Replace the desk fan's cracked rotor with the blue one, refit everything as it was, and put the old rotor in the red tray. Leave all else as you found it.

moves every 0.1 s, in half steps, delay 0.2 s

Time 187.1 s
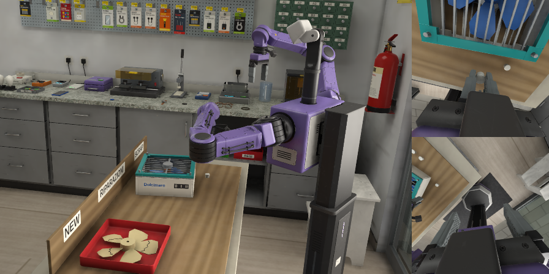C517 R564585750500600500566500575094e649555765 L504658670499600500502500600021e507613586

L447478402
L455492414
L467504435
L480516464
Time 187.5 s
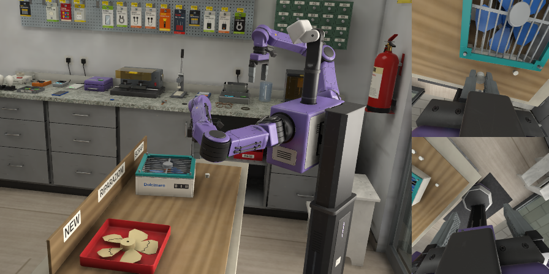C517 R564585750500600500566500575094e649555765 L494651652500600500502500600021e519607572

L493524486
L501520498
hold
hold
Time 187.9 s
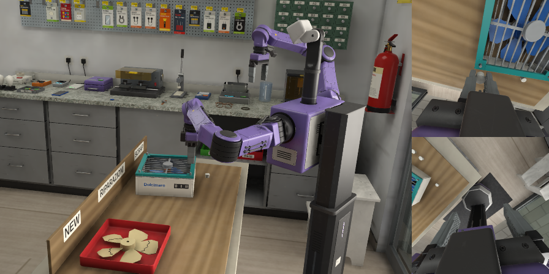C517 R564585750500600500566500575094e649555765 L490654646500600500502500600021e523606568

hold
L504512502
L504526502
L504540502
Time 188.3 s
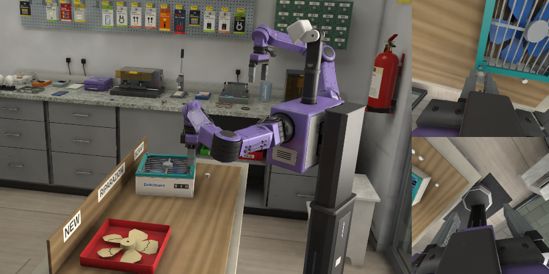C517 R564585750500600500566500575094e649555765 L490655646500600500502500600021e523606568

L505546503
L505540503
L504528502
L504514502
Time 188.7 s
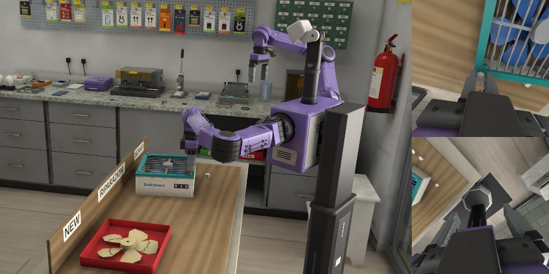C517 R564585750500600500566500575094e649555765 L490663646500600500502500600021e523607568

hold
hold
hold
L504506502
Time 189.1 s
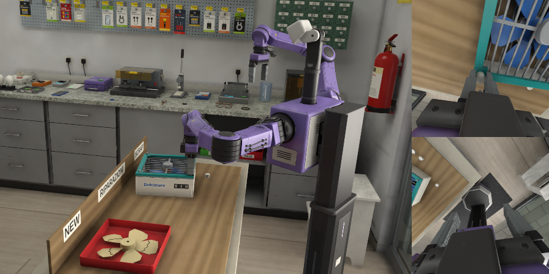C517 R564585750500600500566500575094e649555765 L490665646500600500502500600021e523607568

L504514502
L504520502
L504522500
L504526500
L504528502
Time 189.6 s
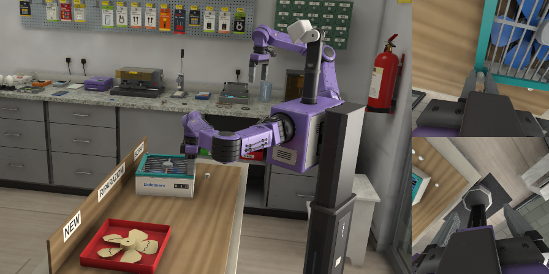C517 R565585750500600500566500575094e649554765 L490666646499600500502500600021e523607568

L504530502
hold
hold
hold
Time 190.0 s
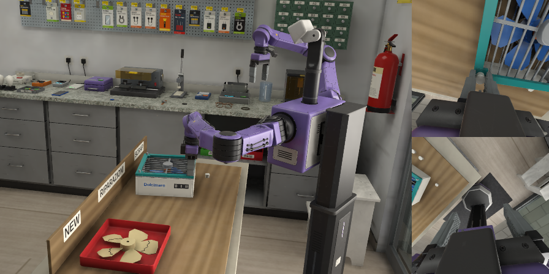C517 R565585750500600500566500575094e649555765 L490667646498600500502500600021e523607568

L504516500
L504508500
L504502502
L504498502
L504496502
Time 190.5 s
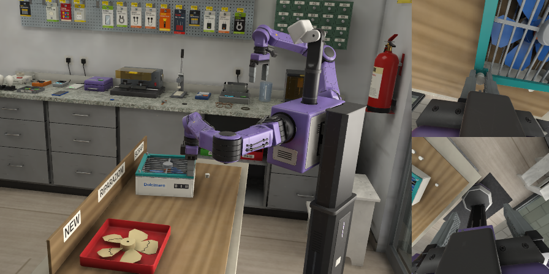C517 R565585750500600500566500575094e649555765 L490667646499600500502500600021e523607568

hold
hold
L504496502500500500514
hold
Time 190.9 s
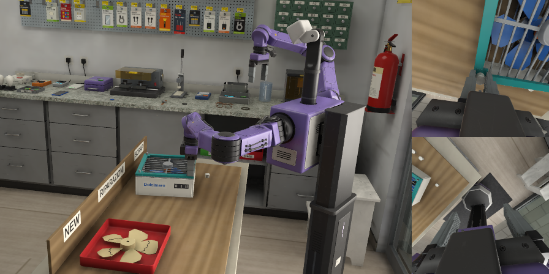C517 R564585750500600500566500575094e649555765 L490667646500600500502500600021e523607568

hold
hold
hold
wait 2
L504484500
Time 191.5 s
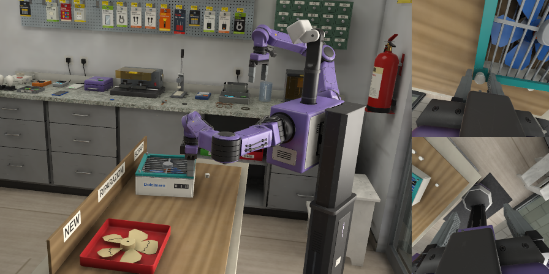C517 R564585750500600500566500575094e649555765 L490666646500600500502500600035e523607568

L505468503
L506458505
L508460515500500500504
L518472537
L525484563
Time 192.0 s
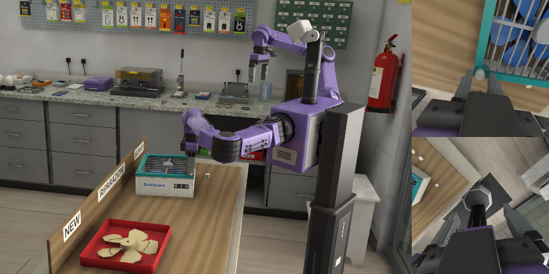C517 R564585750500600500566500575094e649555765 L490661646500600500502500600036e523607569

L535494590
L541500608
L544506616e427536596
L546512617e435536600
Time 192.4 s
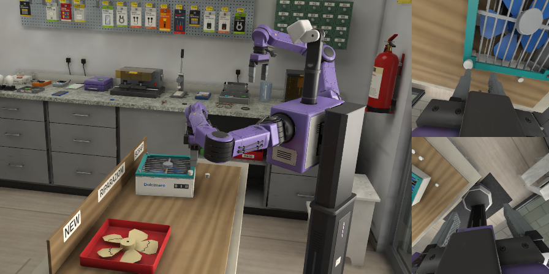C517 R564585750500600500566500575094e649555765 L494658658500600500502500600039e512611579

L547522616e445536605
L546530613e457536599
L543546605e470542594
L538560596
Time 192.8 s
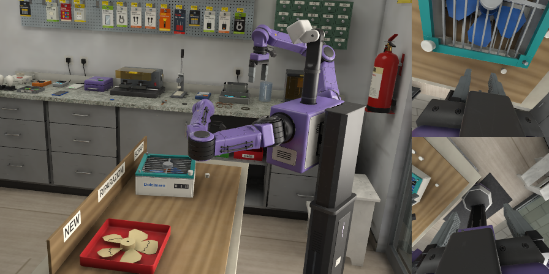C517 R564585750500600500566500575094e649555765 L502661679500600499502501600039e500617600

L531578575
L522586551
L512576526e507542508
L506558510e509534491
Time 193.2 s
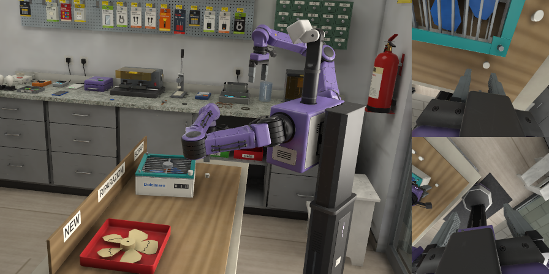C517 R564585750500600500566500575094e649554765 L508672695500600499502501600039e497624615

L504534502e508522484
L503514499e505510485
hold
hold
